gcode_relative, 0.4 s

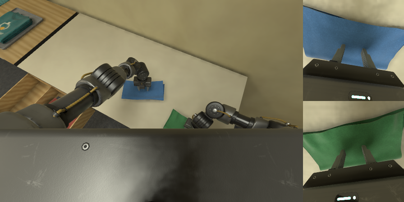R 271 -240 188, 0 0 -100, -51 -86 0, 50. L 564 57 188, 0 0 -100, -6 -100 0, 50. Base. Head 0 66. Camera 109 0 996, 41 0 -91, 0 -100 0

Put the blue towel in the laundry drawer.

T1 G91 G1 X0.4 Y-0.2 Z-6.6
T2 G91 G1 X0.3 Y-0.3 Z-5.6
